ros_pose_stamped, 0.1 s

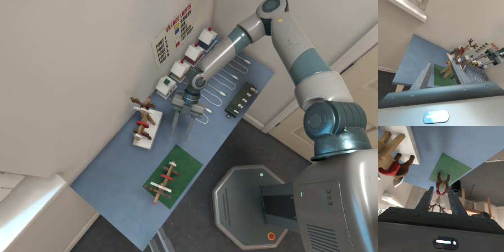R 476 -333 185, 31 65 -69, -92 38 -5, 48. L 577 52 212, 44 -81 -39, -50 -58 64, 62. Base. Camera 456 -80 1119, -2 -30 -95, -100 6 1
right_pose: {position: {x: 0.4764, y: -0.3326, z: 0.1846}, orientation: {x: -0.519, y: 0.759, z: 0.197, w: 0.340}}
right_gripper: {position: 0.0481}
left_pose: {position: {x: 0.5773, y: 0.0519, z: 0.2118}, orientation: {x: 0.825, y: -0.127, z: 0.333, w: 0.438}}
left_gripper: {position: 0.0619}
base: {forward: 0.0000, left: 0.0000, turn_left: 0.000}

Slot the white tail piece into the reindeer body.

finished: true
